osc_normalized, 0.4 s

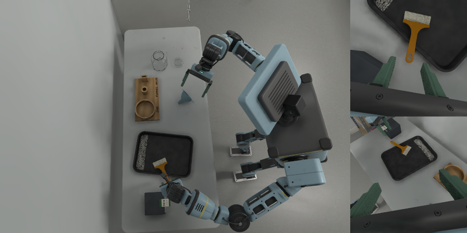R 486 -227 376, 46 57 -68, 84 -54 11, 110. L 657 201 127, 18 -35 -92, -94 -32 -7, 48. Base. Camera 617 352 1562, -2 -35 -94, -100 9 -1

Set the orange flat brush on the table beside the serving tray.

[0.000, 0.000, 0.000, 0.000, 0.000, 0.000, -1.00, -0.001, -0.024, -0.068, -0.002, -0.005, 0.006, 0.12, 0.000, 0.000, 0.000]
